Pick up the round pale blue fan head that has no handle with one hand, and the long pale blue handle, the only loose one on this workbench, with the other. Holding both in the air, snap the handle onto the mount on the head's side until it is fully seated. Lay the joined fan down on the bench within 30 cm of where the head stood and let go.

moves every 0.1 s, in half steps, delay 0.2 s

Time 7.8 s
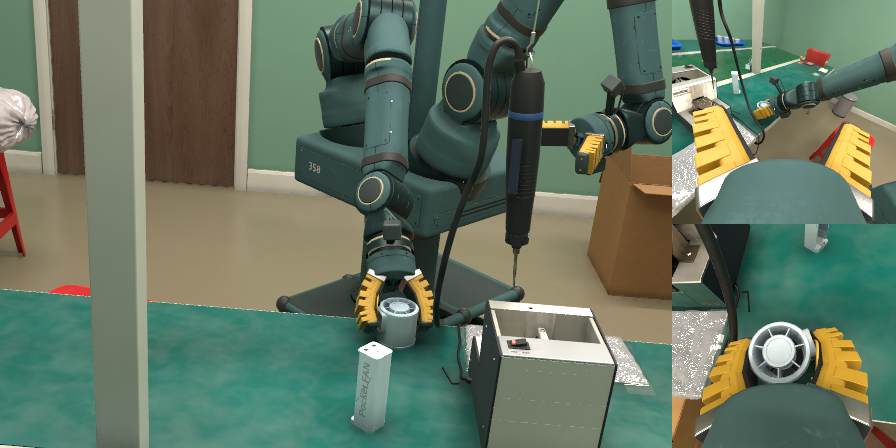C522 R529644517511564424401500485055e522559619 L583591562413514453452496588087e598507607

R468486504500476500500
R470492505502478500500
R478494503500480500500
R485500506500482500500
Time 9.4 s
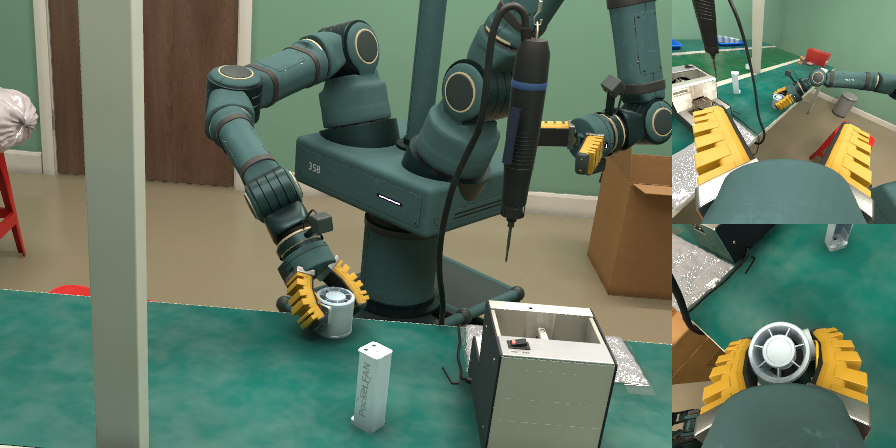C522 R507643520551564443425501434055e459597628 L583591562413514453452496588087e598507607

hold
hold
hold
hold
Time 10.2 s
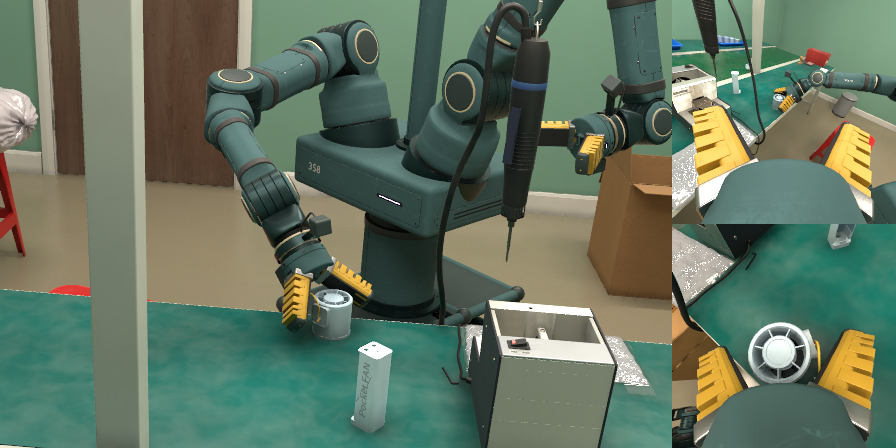C522 R507644520552564444426500432087e459598628 L583591562413514453452496588087e598507607

R489484515500518500500
R485478522500528502500
R487480522500532502500
R494486516500530500500
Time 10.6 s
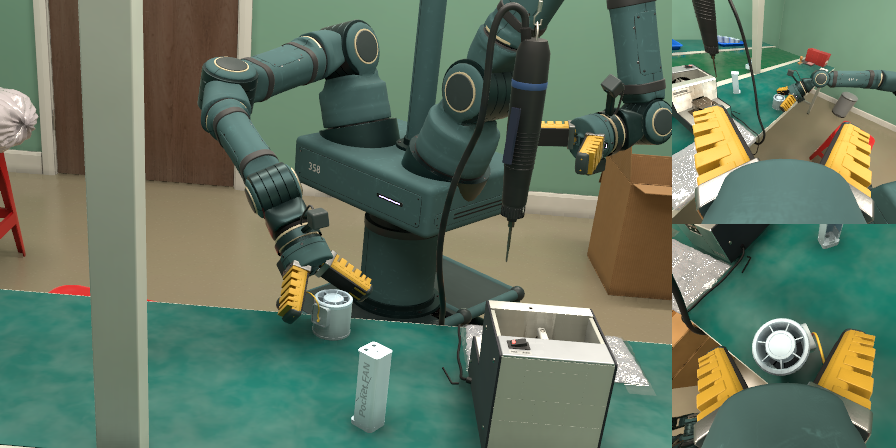C522 R505642523546564439420500440087e456594630 L583591562413514453452496588087e598507607

R498492509502528500500e536402489
R499494504502526500500e551408488
R503496503502522500500
R504500501502520500500
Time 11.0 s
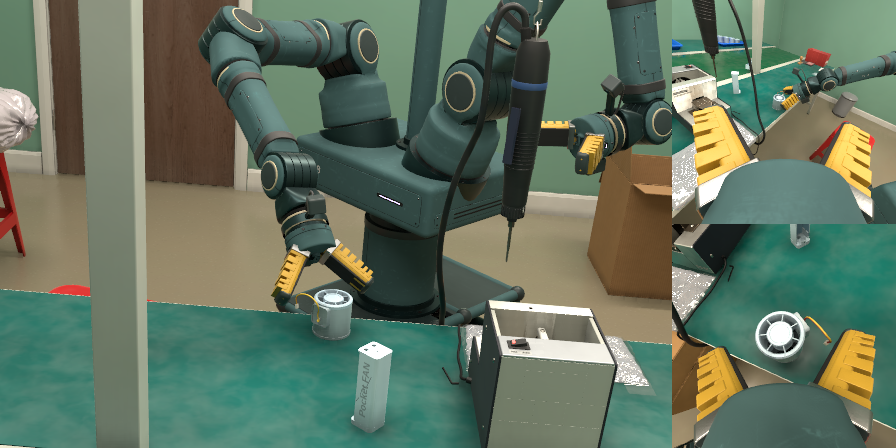C522 R504639526532565431409500458087e458572630 L583591562413514453452496588087e599507607

R504500499502520500500e501504498
R502502500502526500500
R506500499500532500500
R508500498500538500500
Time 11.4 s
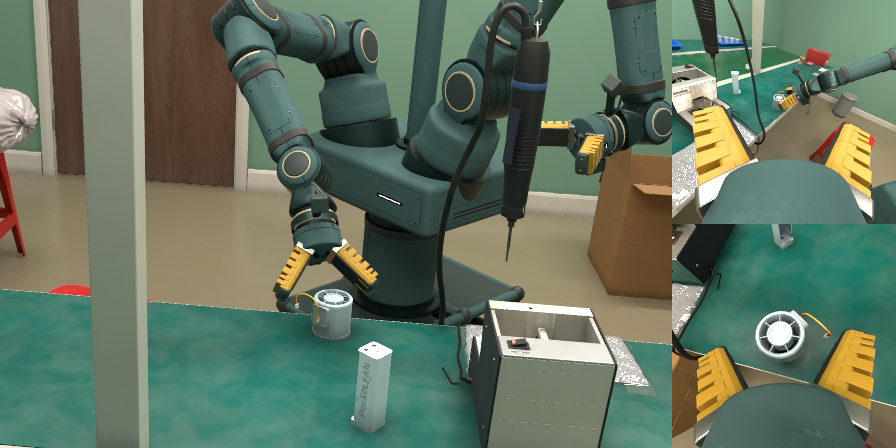C522 R504639526521565427404500472087e463565628 L583591562413514453452496588087e599507607

R505500497500540500500
R508500498502540500500
R508500500502540500500
R506500501500540500500
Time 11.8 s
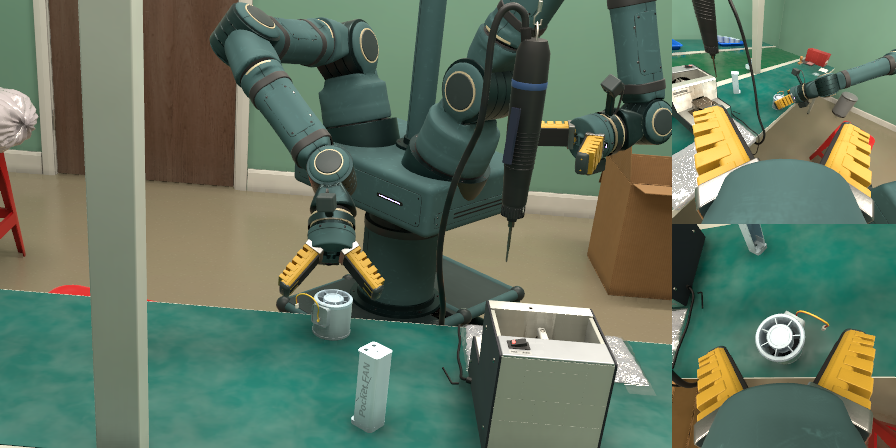C522 R506639526501566425400501499087e463570627 L583591562413514453452496588087e599507607

R508502500500540500500
R508502498502538501500
R508500498502536501500
R506500501502530501500
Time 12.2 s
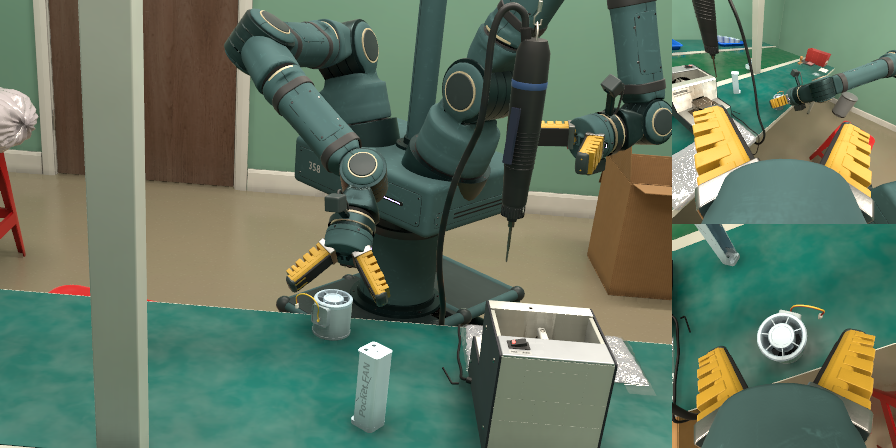C522 R507639525480566428404501527087e470572623 L583591562413514453452496588087e599507607

R502500501500522500500
R500500500500512500500
hold
hold
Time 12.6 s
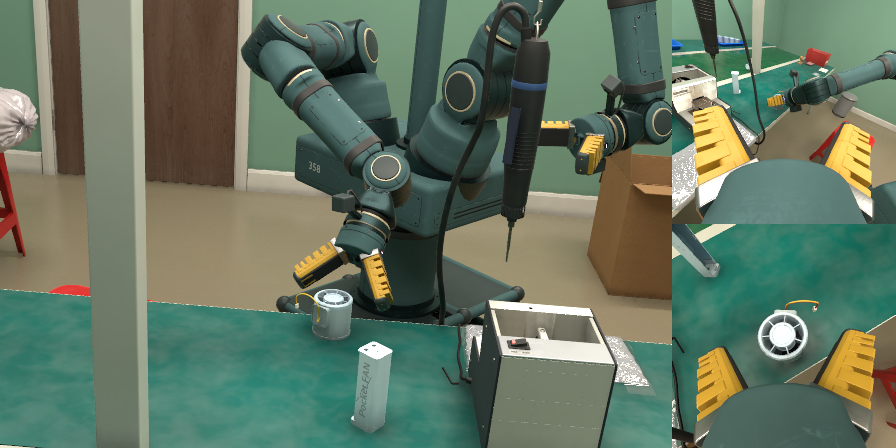C522 R508639526466567434411500545087e477573620 L583591562413514453452496588087e599507607

R500504498
R497506495500502500500
R493510489500504500500
R492514483500504500500
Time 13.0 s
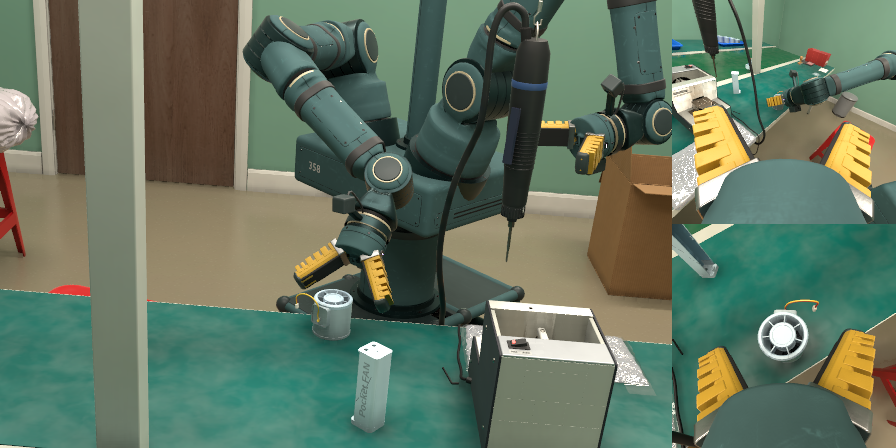C522 R508639525466567434411500546087e478573620 L583591562413514453452496588087e599507607

R489518482500504500500
R490516484500504500500
R493512487
R498508492500502500500
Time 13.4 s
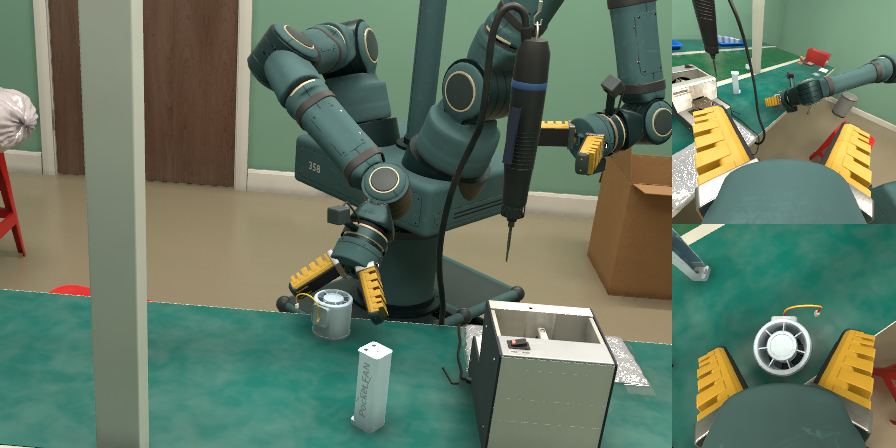C522 R506642522464567435413500549087e480576618 L583591562413514453452496588087e599507607

R499504496
hold
hold
R500500500500500500460
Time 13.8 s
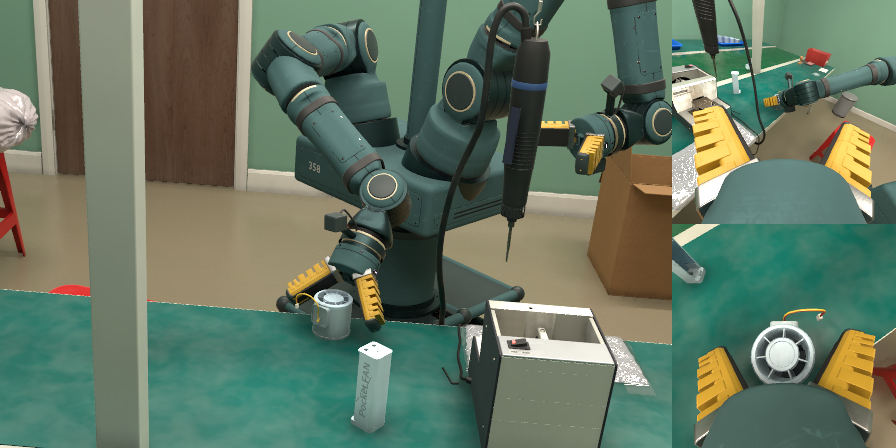C522 R505644520463567436413500550087e482579618 L583591562413514453452496588087e599507607

R500500500500500500460
R500500500500500500460
R500500500500500500460
R500500500500500500460
R500500500500500500490
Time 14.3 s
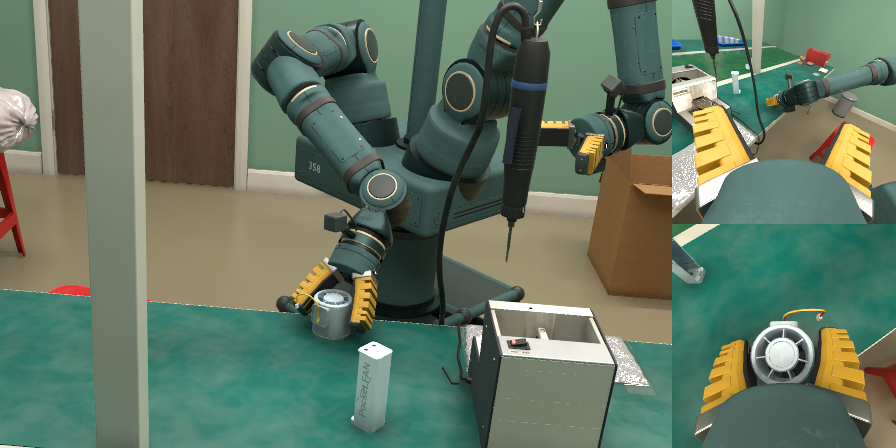C522 R505644520463567436413500550055e482579618 L583591562413514453452496588087e599507607

R500500500500500500490
R500500500500500500490
hold
hold
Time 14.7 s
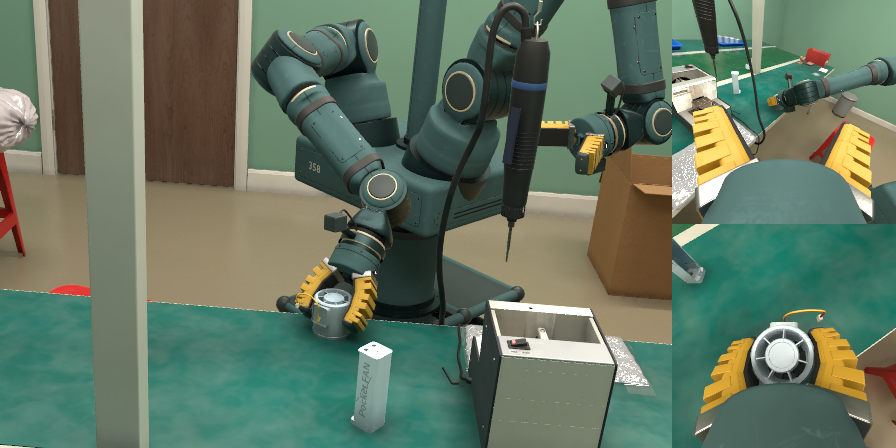C522 R505644520463567436413500550051e482579618 L583591562413514453452496588087e599507607

hold
hold
R500486500
R500472500 L498500499
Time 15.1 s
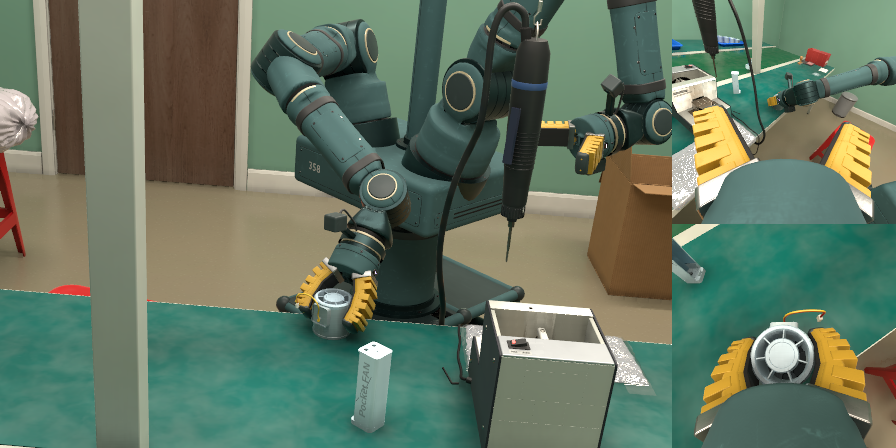C522 R505644520463567436413500550051e482579618 L583591562413514453452496588087e599507607

R500450500 L491502496500502500500
R500436500 L477504491502504501500
R494430501498496500500 L461508483505506503500
R488440503496490501500 L447510476507508502500
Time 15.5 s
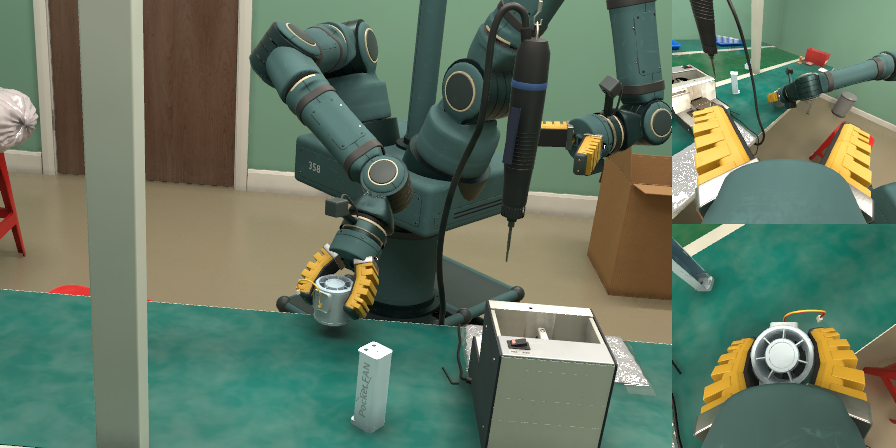C522 R505636520463567436413500550051e481575618 L581591561413514454453496588087e599507607

R476458504495482503500 L430514468507510502500
R466474504491474506500 L416518461509512504500
R456486507487468507500 L405520455512512505500
R455492509487466507500 L402520454511510503500
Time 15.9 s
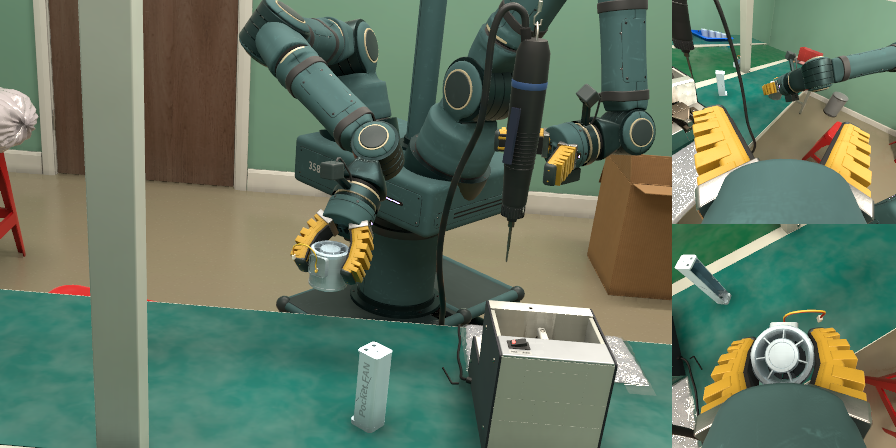C522 R502625521468564430409500542051e476567622 L569594555409514460459491591087e598508604

R455494509487464507500 L402520454511504502500
R457496509487464507500 L404520454512498499500
R455496509487466505500 L404520454514488497500
R455496509487466505500 L404522454515480494500
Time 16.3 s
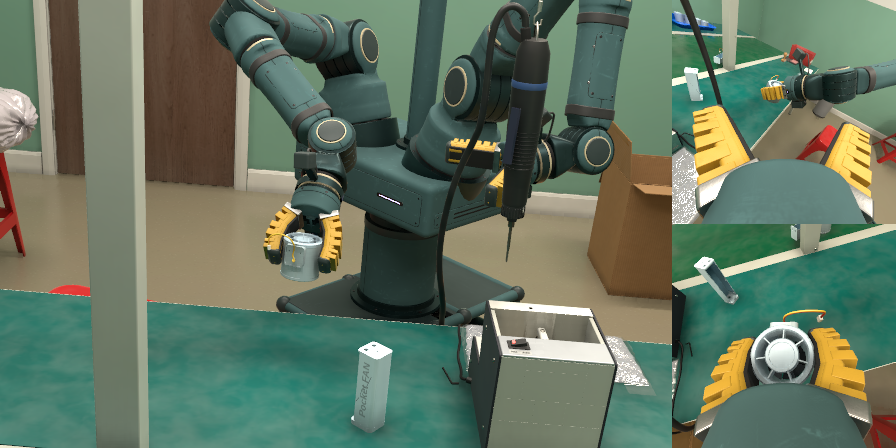C522 R493623523484556418402497518051e463564629 L548598546407515467465482592087e597513595

R453494509487464507500 L404522452515472492500
R455494509487464507500 L408522451514468490500
R455494509487464507500 L414522451516464490500e470514468
R454494507485464508500 L420522452516464488500
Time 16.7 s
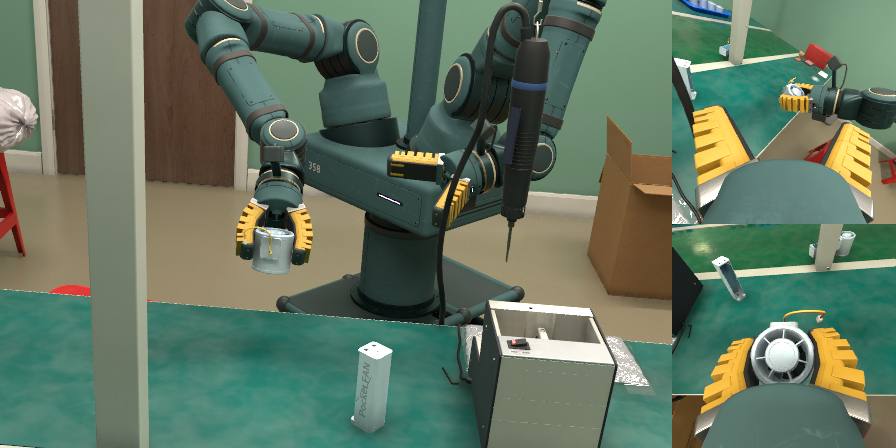C522 R483622525503548412401492493051e451565637 L528603535413522456451475583087e593516588

R454494507485464506500 L437520454516464488500
R455496509487466505500 L450518457514466490497
R469496508491476504500 L474510469509474494500
R484496504495486503500 L491506482505482497500
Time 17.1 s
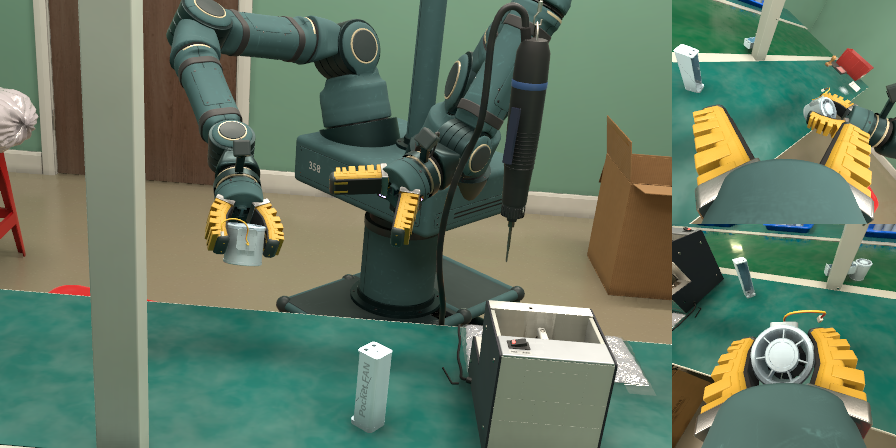C522 R474621526524539411406486469051e441571645 L512607525428534439430471566087e585519581

R492498500497492503500 L499504488503488497500
R490498500498492500500 L499506488503490497500e476496502
R488498501498492500500 L497504488503490497500e463490507
R488498503498492500500 L495506489503492497500e448486513
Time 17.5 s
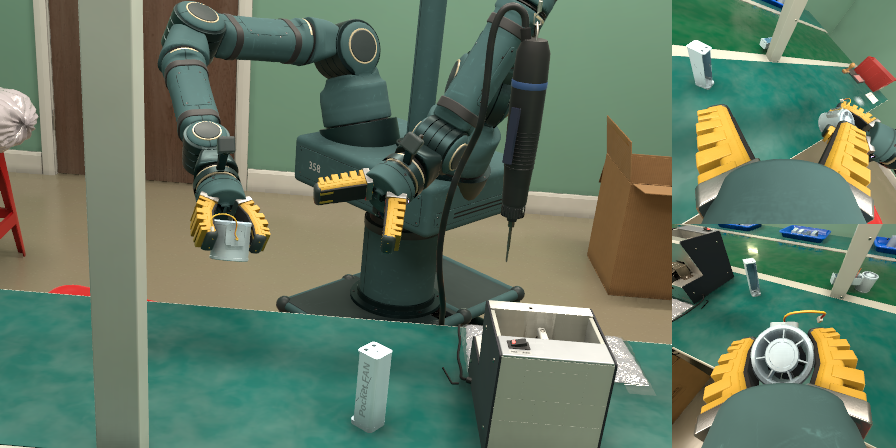C522 R470621527532537413410482460051e438574648 L510609521437538433422470556084e580519579

R490498502496492501500 L498506490503492497500e436484516
R490500502497492503500 L497502488503490497500e427482522
R492500502 L499502488503488497497e418484526
R496498501498496500500 L501502487503488497500e411488530
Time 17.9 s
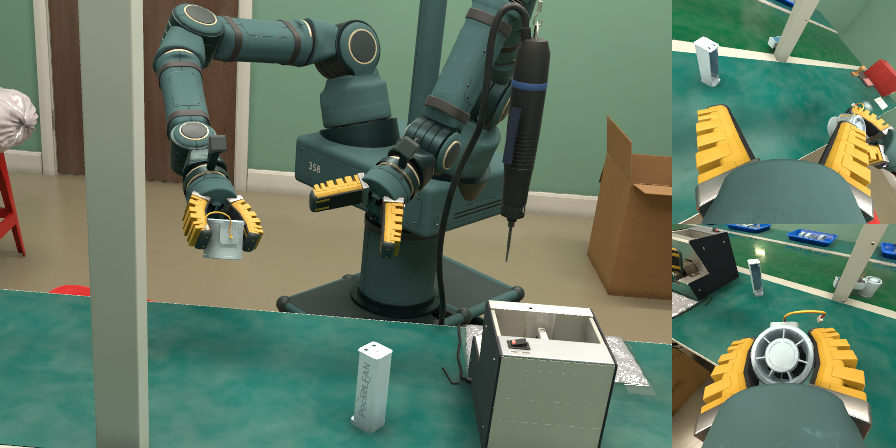C522 R467620528537535414413480455051e437575649 L509610519442541430419470550084e570517581

R496498499498496500500 L501504485503488497500e409492533
R494500499498496500500 L500500484501488498500e414498534
R494500501498496500500 L502502485501488498500e417504533
R495498503498496500500 L501502485503488497500e419508532
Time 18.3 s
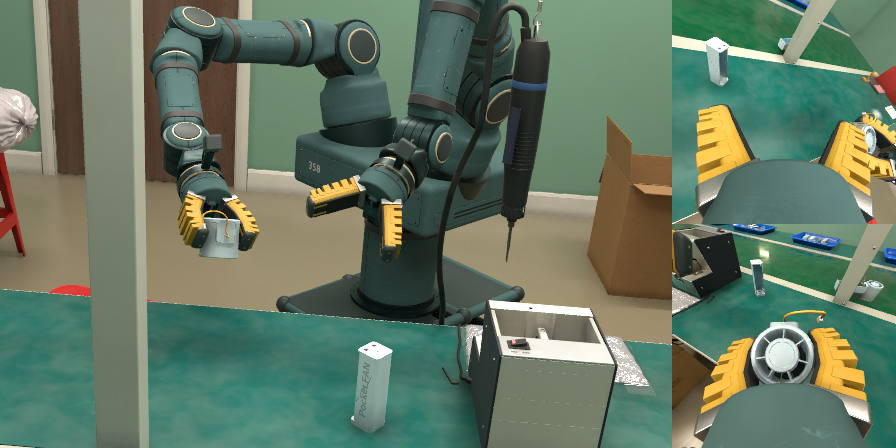C522 R466620528540534415415479452051e437576649 L509611516448544427415470543082e553514587

L501506477505480497500e391520541
R498500500 L502508465509470494496e359540555
L500508459510466491500e360554559
L502508456510464491497e390558546
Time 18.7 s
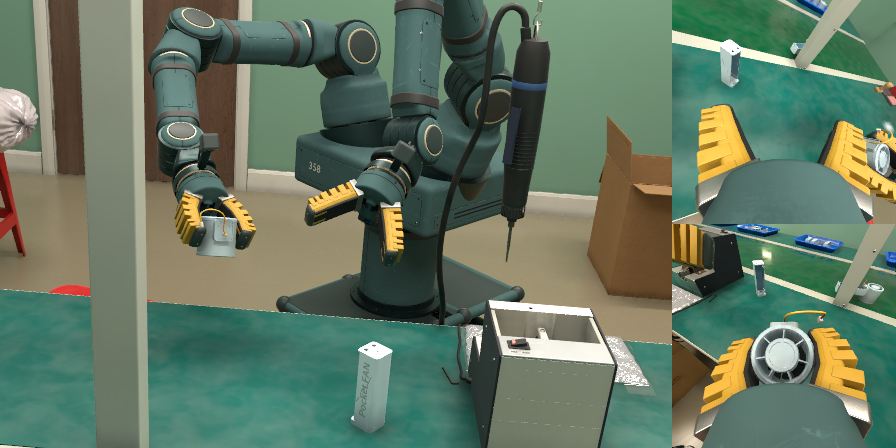C522 R466620528541533415416478450051e436577649 L510611512458548423410471531079e534516594

L506510455510462491500e416556529
L504512456511462493497e441548512
R500500500 L502514458511462493500e457544500
L504514458512462491497e469540491
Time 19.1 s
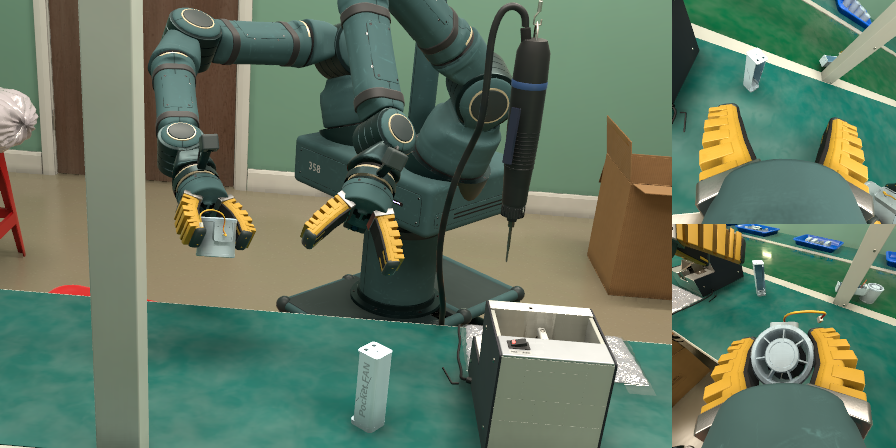C522 R465620528541533415416478450051e436577649 L510613503481556419403475505074e511527603

L504512458512462491500
L504512456510462491497
L504512458511464493500e513520453
L502512456513464493496e527516442
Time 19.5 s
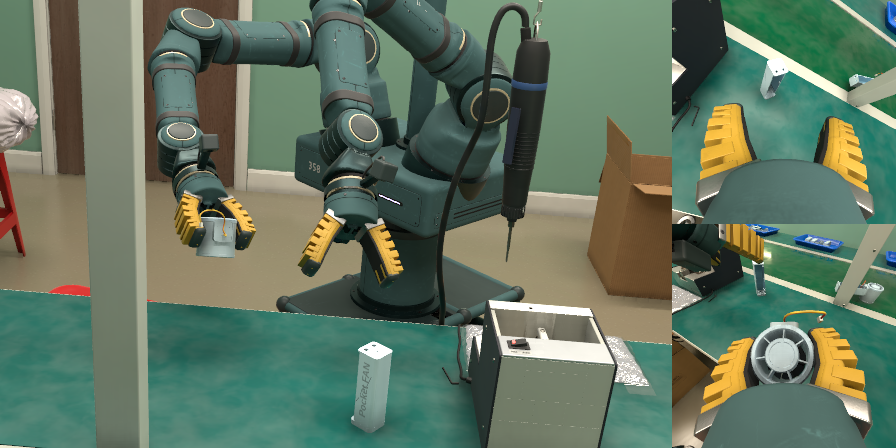C522 R465620528541534415416478450051e436577649 L510615493507563422405481476070e505535601

L505508453511464493500e533520434
L504510456510464491497e536528429
L502510458510464491500e534538430
L503508460511466493500e531548433
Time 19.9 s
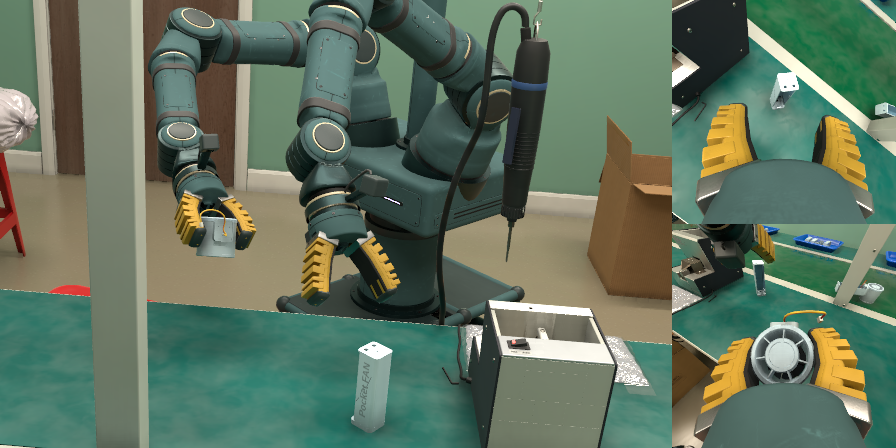C522 R465620528541534415416478450051e436577649 L511618484529568432414489451065e509539590

L504510466511470495500e525556440
L503508470509476496497e523554449
L501506477505480497500e519548458
L502504485503486497500e514536472
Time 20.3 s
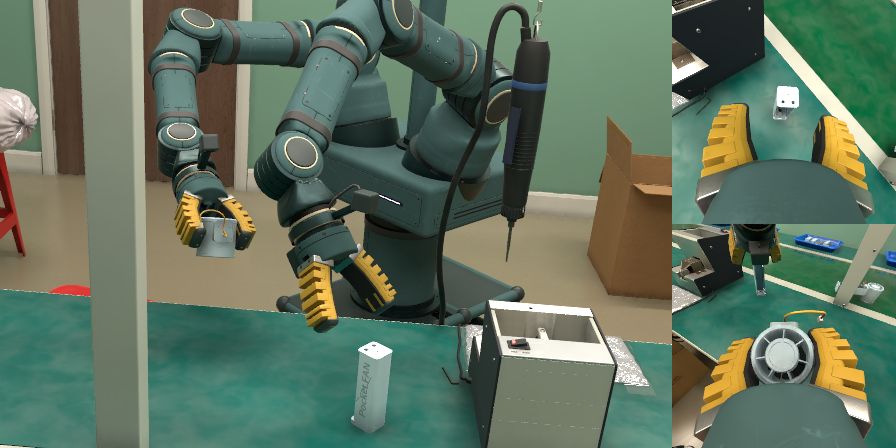C522 R465620528541534415416478450051e436577649 L511619476547570447427497431063e515549576

L502502491e508520484
hold
L500498500500500500500
L500500500
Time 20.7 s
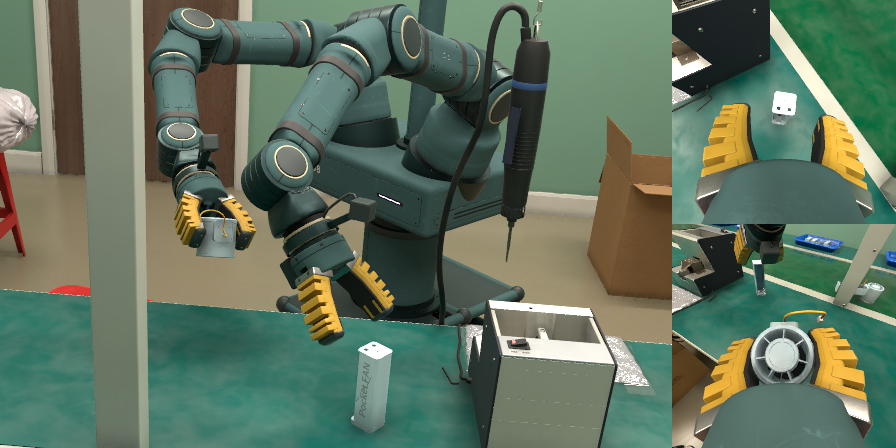C522 R465620528541534415416478450051e436577649 L512620473553571453433500425063e518557569

hold
hold
L502504500
L505510497
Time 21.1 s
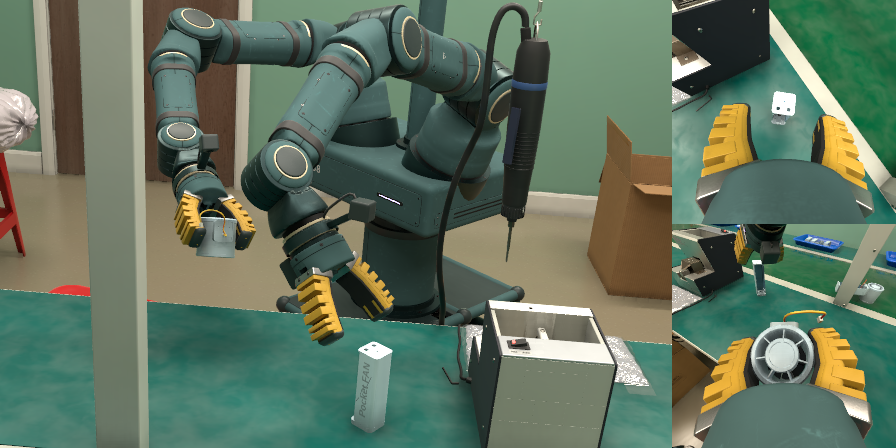C522 R465620528541534415416478450051e436577649 L512620473553571453433500425063e518557569

L514522488e513514486
L519534483e521520478
L524542482e523524476
L522540480500502500500e518526479
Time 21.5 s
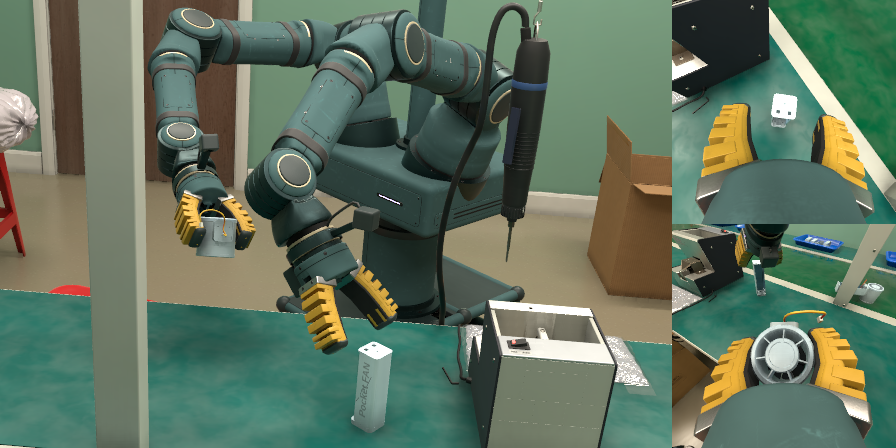C522 R465620528541533415416478450051e436577649 L513623471553571453433500425063e520558567

L520538481e515528484
L519530483
L516520488
L510514491
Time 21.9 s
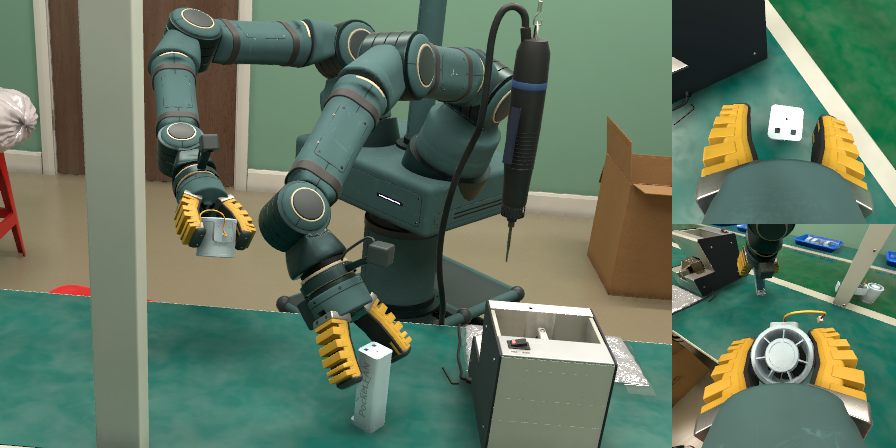C522 R465620528541534415416478450051e436577649 L518632468552571453433500426063e523564563

hold
L501502498
L500500500500500500460
L500500500500500500460
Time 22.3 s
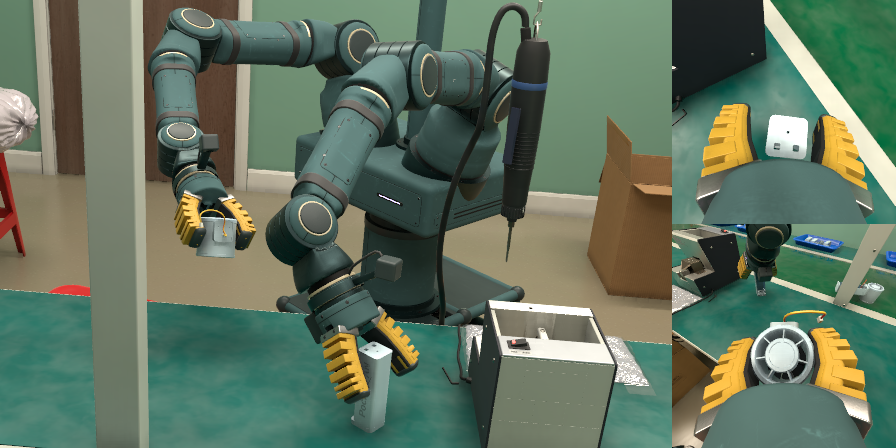C522 R465620528541534415416478450051e436577649 L520634466552571453433500426063e525567561

L500500500500500500460
hold
L500498500500500500460
L500500500500500500460
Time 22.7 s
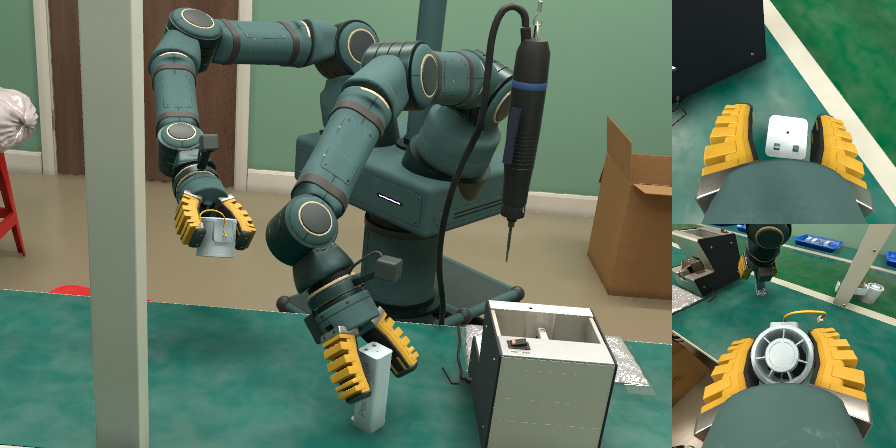C522 R465620528541533415416478450051e436577649 L520634466552571453433500426052e525567561

L500500500
hold
hold
hold
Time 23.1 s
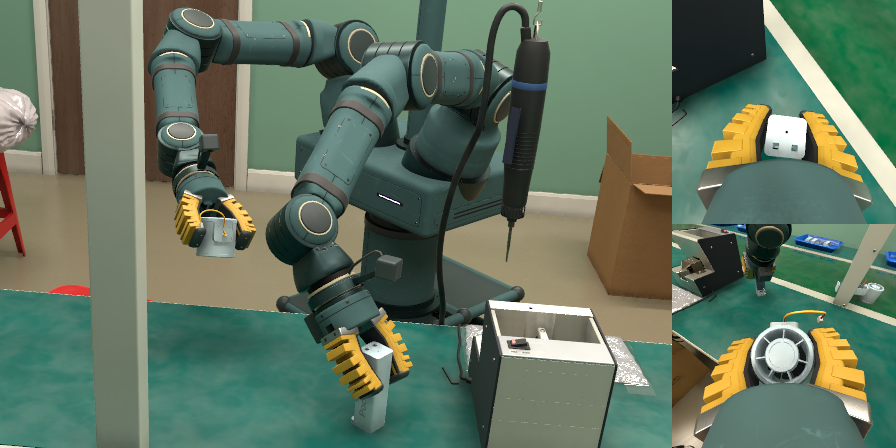C522 R465620528541533415416478450051e436577649 L520634466552571453433500426029e525567561

hold
hold
hold
hold
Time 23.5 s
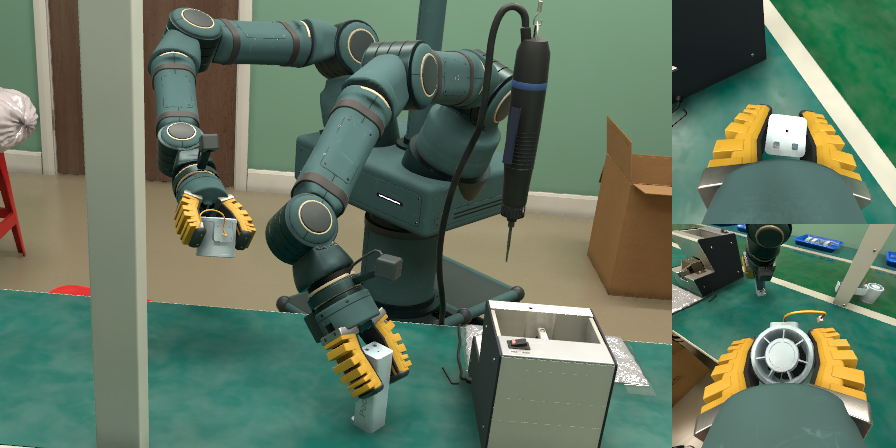C522 R465620528541533415416478450051e436577649 L520634466552571453433500426027e525567561

L502500500
L502492500
L500480500
L498462500
L497450503500500502500
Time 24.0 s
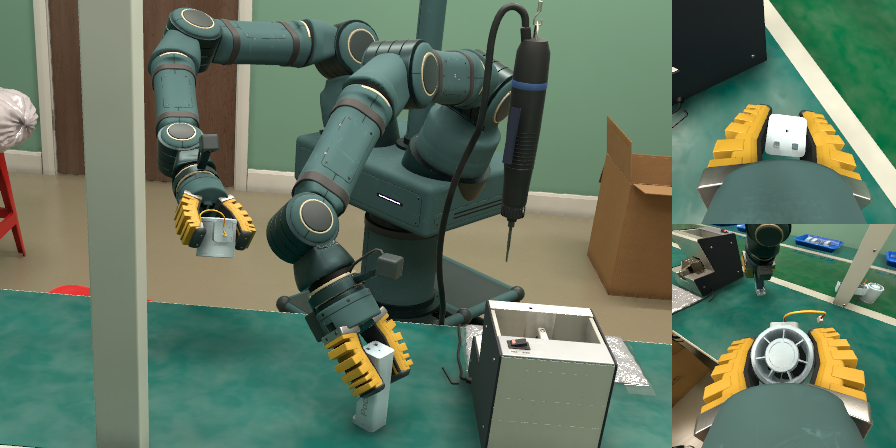C522 R465620528541534415416478450051e436577649 L520633466552571453433500426027e525567561

L493446506505502505500
L486448510510504508500
L477456516515508513500
L472472521519510518500
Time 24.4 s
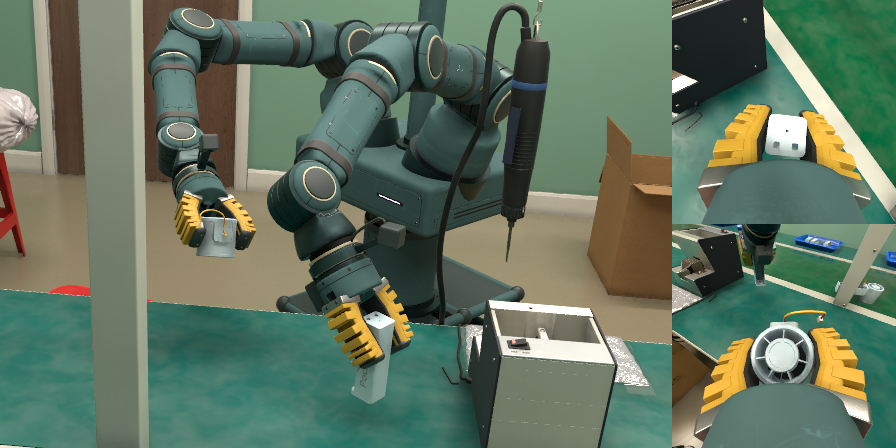C522 R465620528541533415416478450051e436577649 L519624466551572453432500426027e526561562

L467482527522510523500e534470496
L464486529525512525500e541474492
L464486529527514524500e541484490
L462486530527514524500e536492489
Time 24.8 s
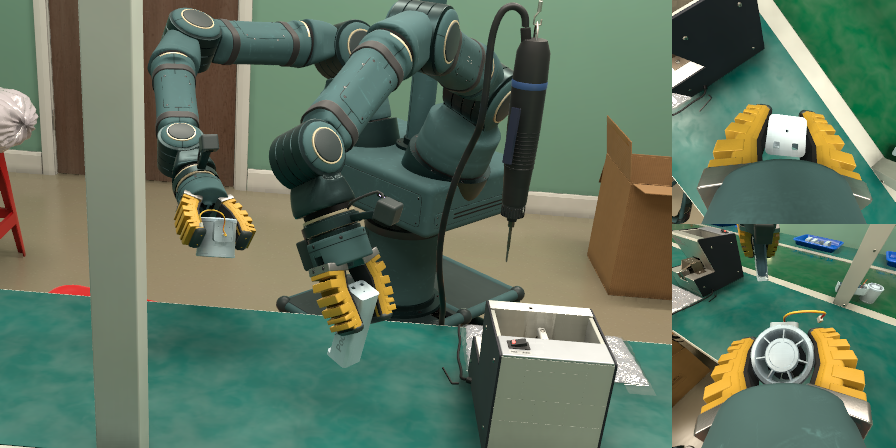C522 R465620528541533415416478450051e436577649 L513617472536585462427501432027e531553563

L462486528527512526500e534500488
L464488527527512526500e532506486
L462488530527514526500e529510485
L462486530525514525500e525514486
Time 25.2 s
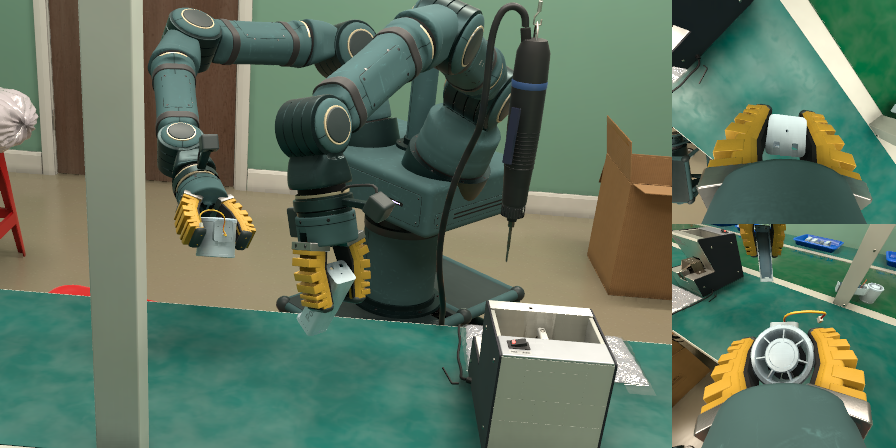C522 R465620528541533415416478450051e436577649 L505614478517596476421499439027e539551560

L462486530525512525500e519518485
L462486530527512526500e515526484
L462488530527514526500e509530485
L464490529527514524500e503534487
